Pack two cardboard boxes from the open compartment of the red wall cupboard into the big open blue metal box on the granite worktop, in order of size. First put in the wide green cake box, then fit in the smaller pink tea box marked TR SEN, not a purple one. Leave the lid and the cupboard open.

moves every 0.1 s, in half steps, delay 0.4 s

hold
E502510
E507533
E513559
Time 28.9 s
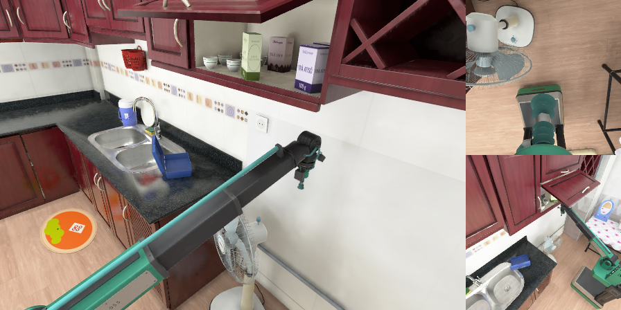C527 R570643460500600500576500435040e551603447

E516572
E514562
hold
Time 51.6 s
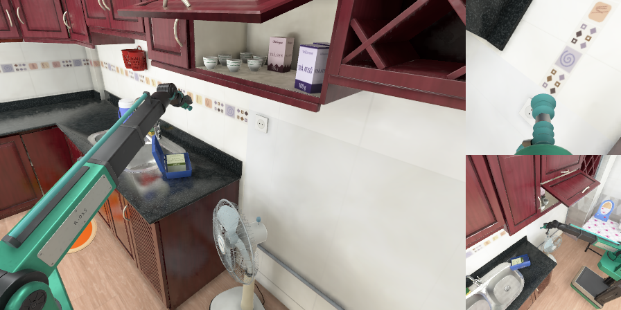C527 R454591547536556575472430566040e431571486

R545412446524524517500
R550410445527524518500
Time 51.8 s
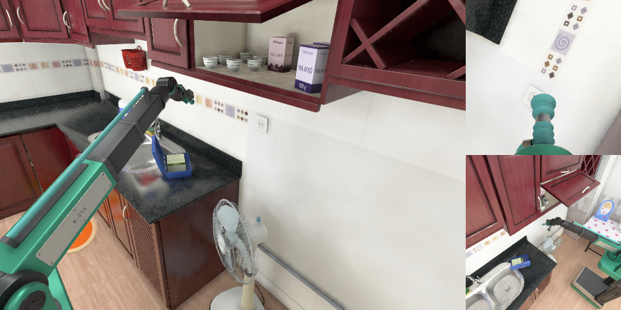C527 R458582540539552576483423562040e434564480

R553412450530522518500
R556418455529522516500
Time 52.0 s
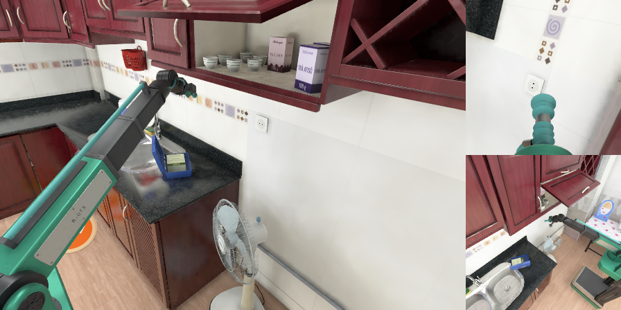C527 R463572534541549577493418556040e436558474

R562420463529522516500
R571426472530520515500
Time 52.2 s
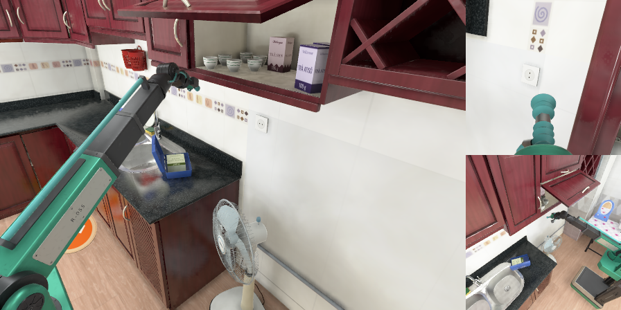C527 R468563528545545577503413549040e439551469

R578432482533518516500
R585440489533518516500
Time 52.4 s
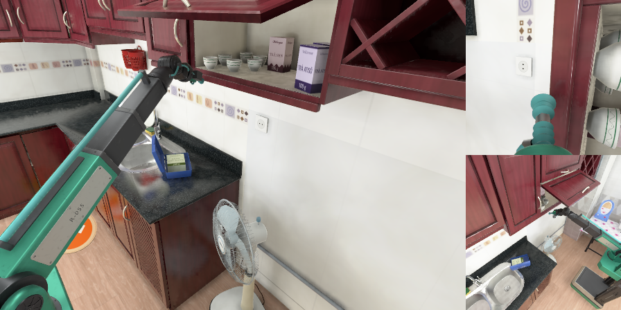C527 R473554523548539578512409539040e442546465

R589448498533518516500
R592454506533516516500
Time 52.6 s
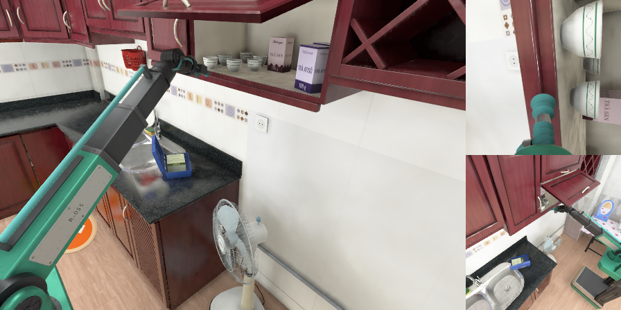C527 R479546520552535578520406529040e447541462

R598460517533516516500
R597468527534516513500
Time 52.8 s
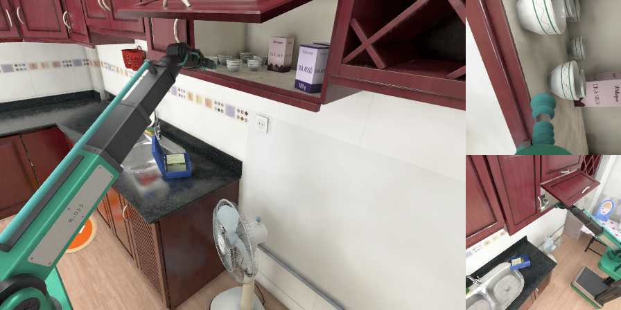C527 R488540518555529578527405516040e453538461

R593474535534514513500
R588482538533512511500
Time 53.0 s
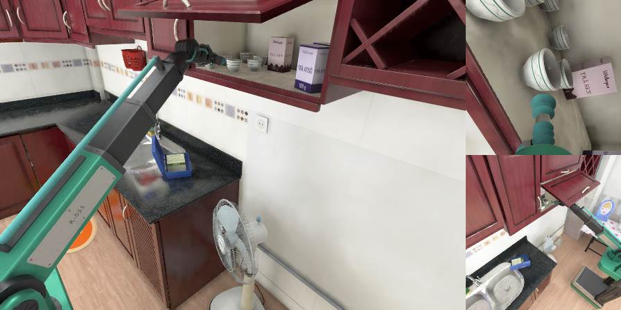C527 R499533518559521578534406500040e460536462

R578486538530510511500
R564490535526508509500
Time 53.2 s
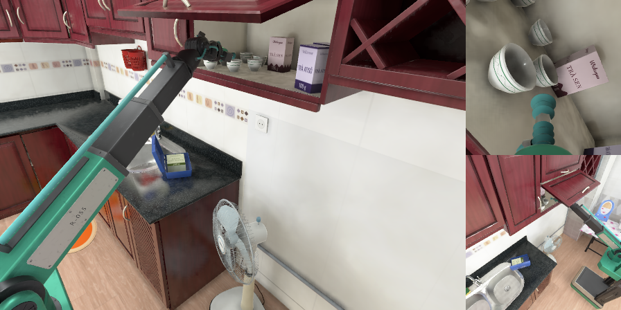C527 R507530520562517577538408490040e468535466

R549494531520506508500
R538496527516504506500
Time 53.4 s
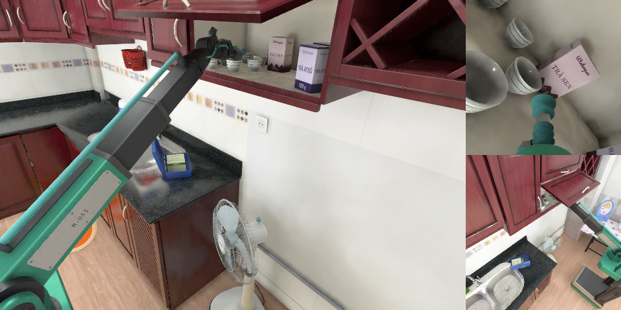C527 R516528524565511576541412477040e475535470

R528498519512504504500
R514500510
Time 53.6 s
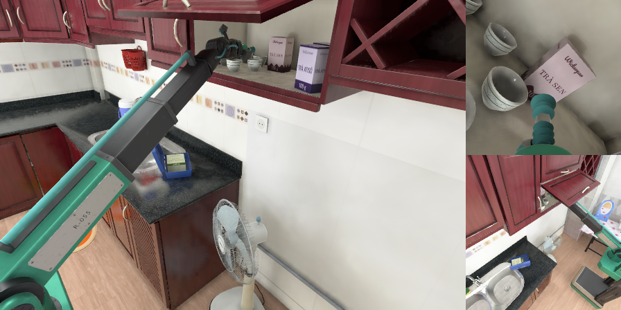C527 R524527528567505574543416467040e481536475

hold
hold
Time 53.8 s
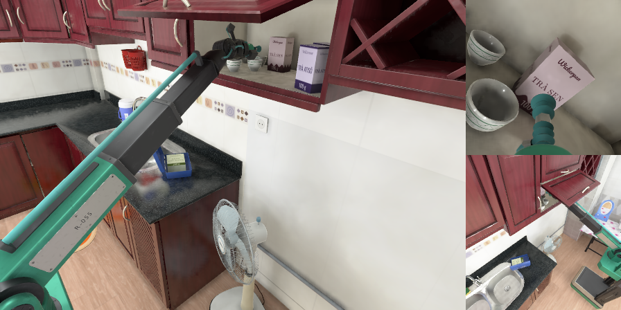C527 R529526531568502573545420461040e484537478

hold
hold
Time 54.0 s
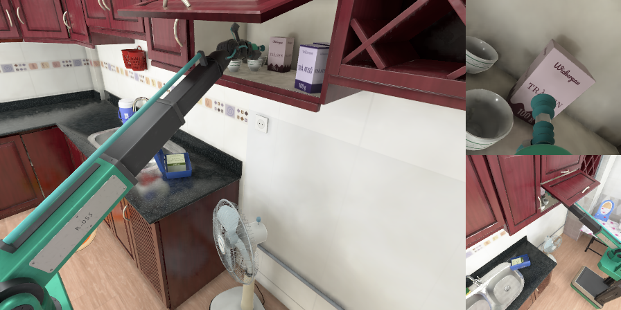C527 R532526533569500572545422457040e486537479

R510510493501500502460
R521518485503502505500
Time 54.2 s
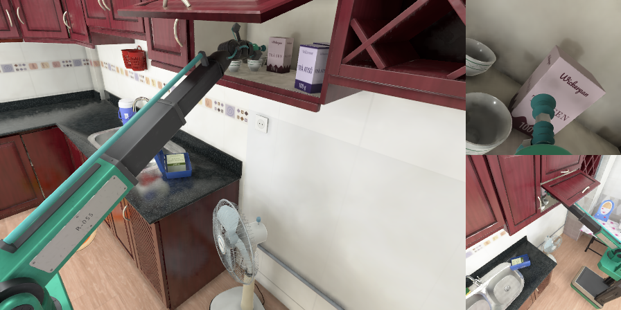C527 R532526533569500572545422457040e486537479

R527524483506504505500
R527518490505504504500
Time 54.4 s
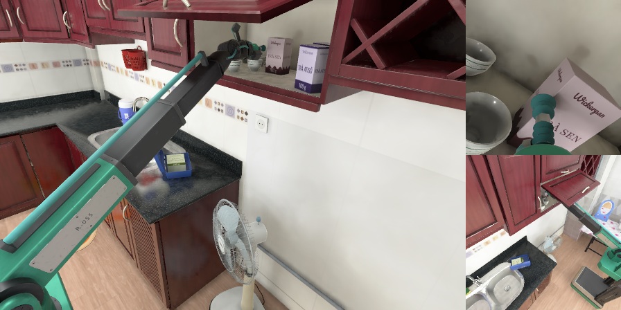C527 R532526533569500572545422457040e486537479

R522512499
R517504507
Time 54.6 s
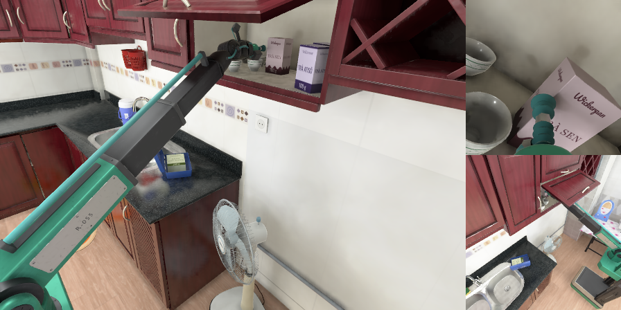C527 R533528531569500572546423456040e487539478

hold
hold
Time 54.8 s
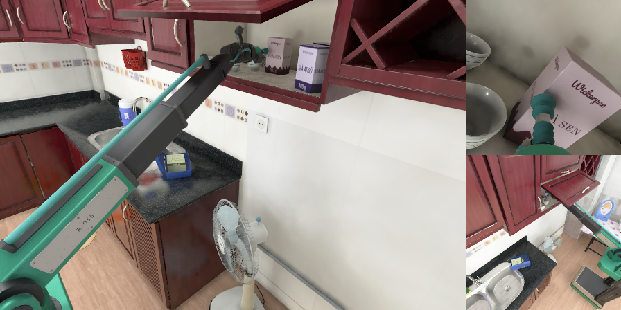C527 R535530530570500571546424454000e489541478

hold
R492492481499500498500
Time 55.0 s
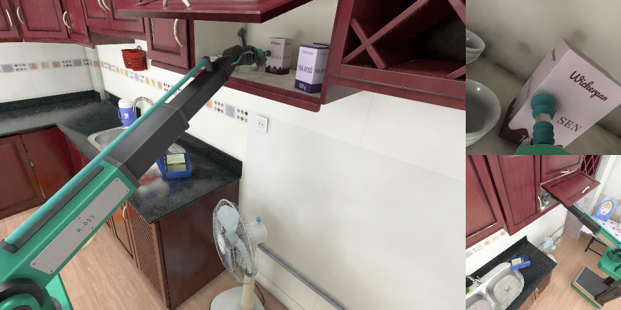C527 R538530530571500571546425453000e491541478

R481480462495502496500
R462472443495502496500
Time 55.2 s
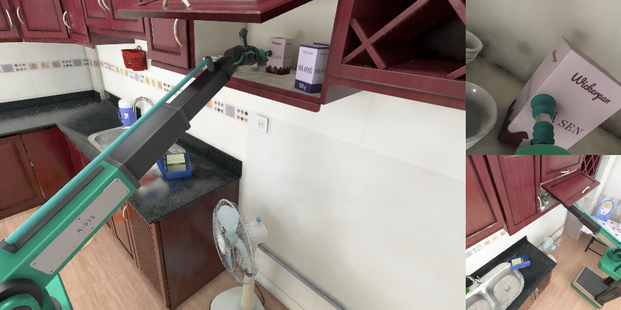C527 R538530531571500571546425453000e491541479

R445468436495502496500
R428474433498502497500
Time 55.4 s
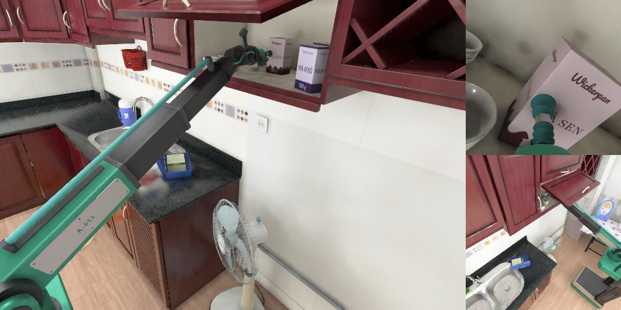C527 R538530531571500571546425453000e491541477

R417476431498502497500
R410482429497502500500
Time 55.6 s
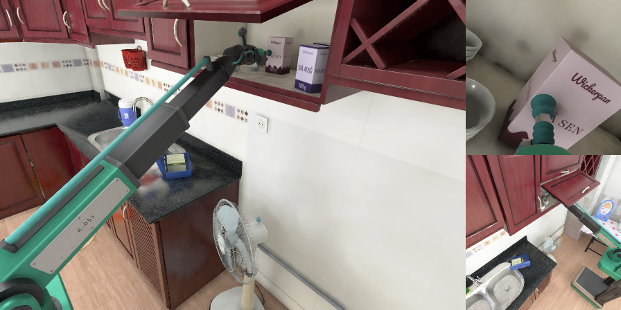C527 R535527524571500570545423455000e487538473

R406488429
R405496435500500503500
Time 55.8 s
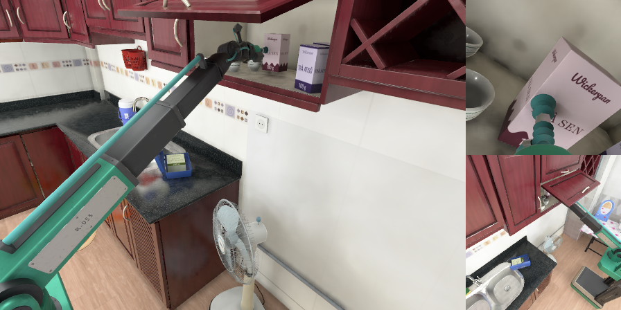C527 R527524518572500570544422456000e480536466

R403502439499498506500
R401512443500498507500
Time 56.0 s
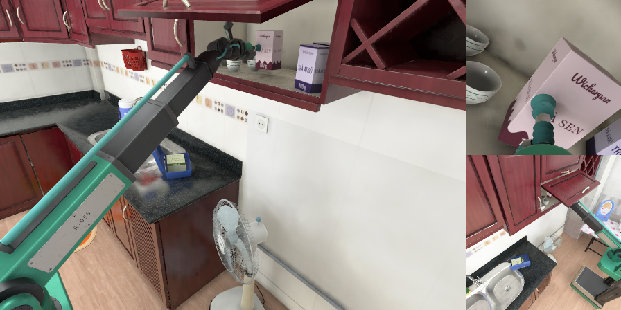C527 R521523512572500569543421456000e471535459

R401524447501496512500
R402542459503494518500
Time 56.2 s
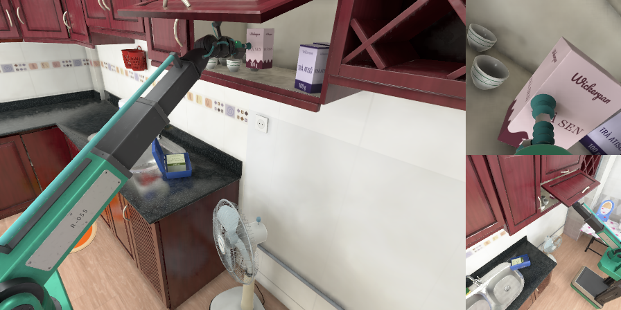C527 R511522505572501569543421456000e462535452

R408556474503490522500
R416572496504486527500
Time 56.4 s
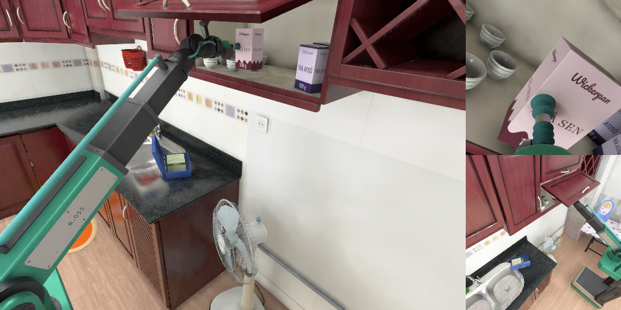C527 R501522499572503570545422457000e453535446

R427584515504484534500
R438592530504484537500
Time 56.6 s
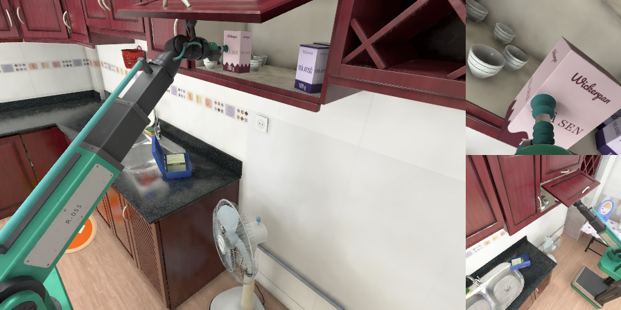C527 R490525493571506571550425457000e444538441

R449592539504484537500
R456594548504484534500
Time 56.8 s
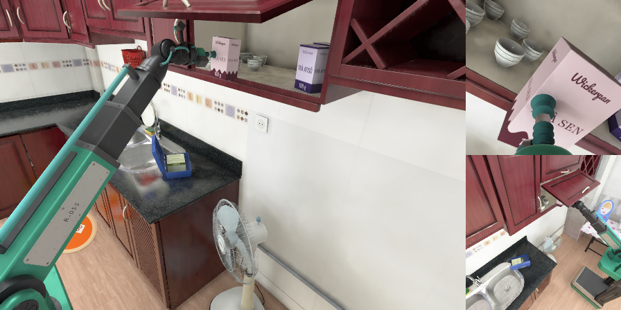C527 R481532491567511573557430458000e438543438

R462596554504486534500
R464596557503486532500
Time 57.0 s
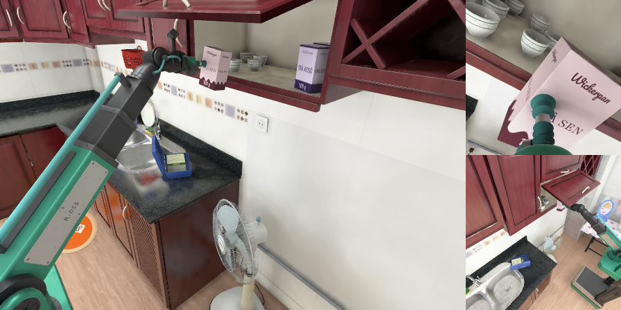C527 R474541493561518577568438460000e435548438

R467594558503486532500
R470592561502488530500
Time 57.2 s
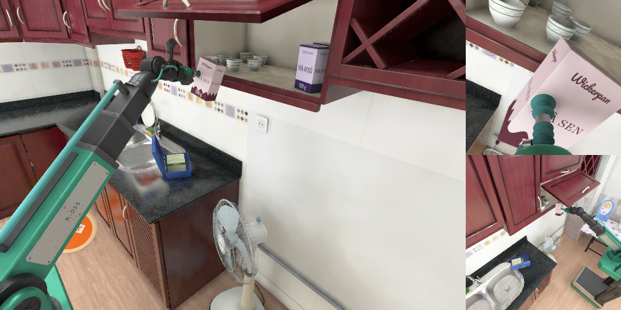C527 R468551497554524581577448463000e434554440

R469592564504490529500
R470590565502490528500
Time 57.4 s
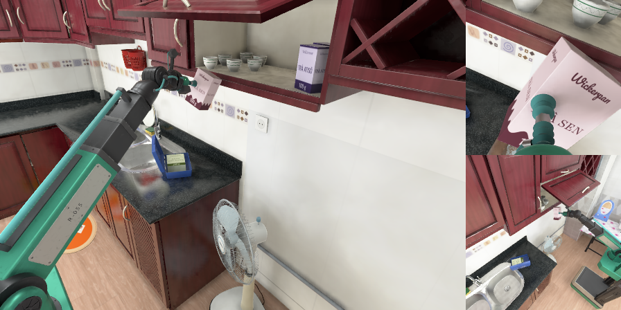C527 R465561503547528583584458466000e433561444

R469592566504490527500
R471588567503490525500
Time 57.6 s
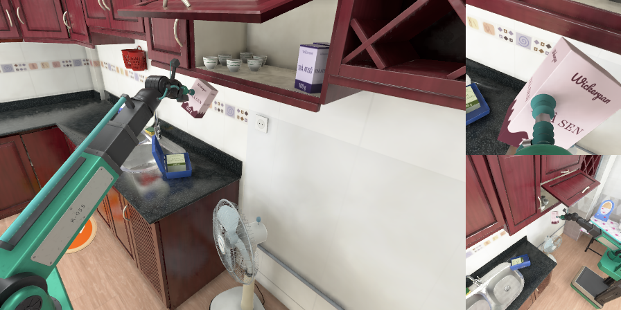C527 R461570509539532586590469470000e434568448

R471590570505490524500
R472586571505492524500
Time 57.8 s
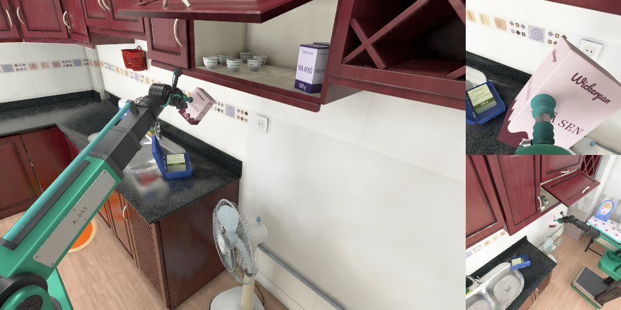C527 R458580516533535588594478473000e434574454

R471586570503492522500
R470588572505492524500
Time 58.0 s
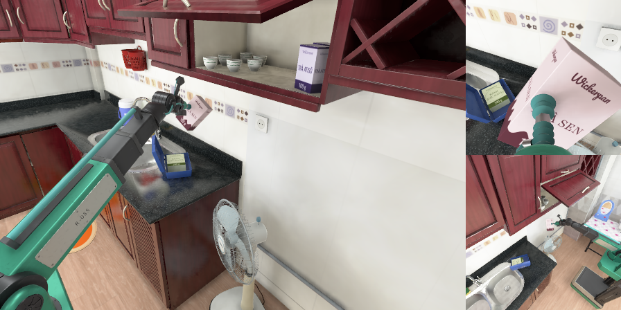C527 R455589523527536589596487476000e434582459

R470588572506492523500
R472584571507494520500
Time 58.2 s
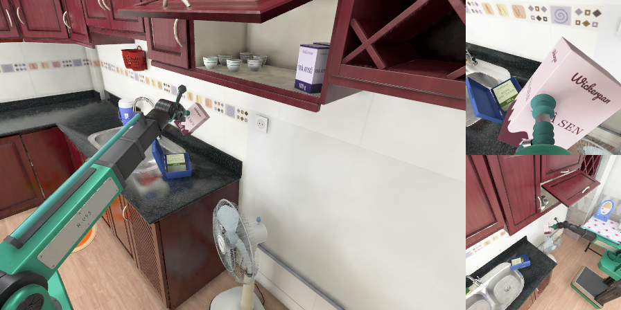C527 R452598530521537591598496479000e434589465

R469584571507494520500
R470584572508492521500
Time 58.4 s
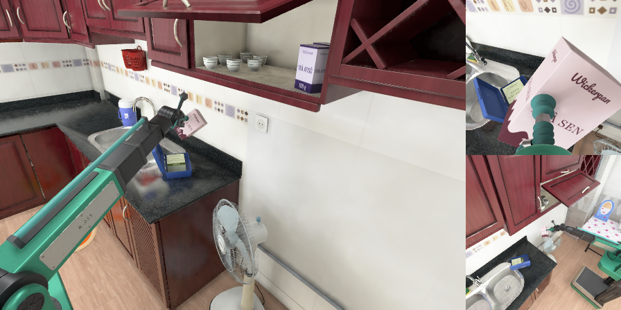C527 R449607538515537592598504482000e434597472

R470588572508492521500
R472586571508492521500
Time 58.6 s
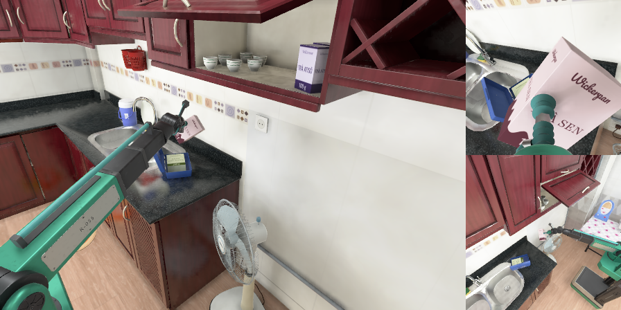C527 R446617545510536593598513485000e433605479

R470588572509494520500
R472586571511494522500
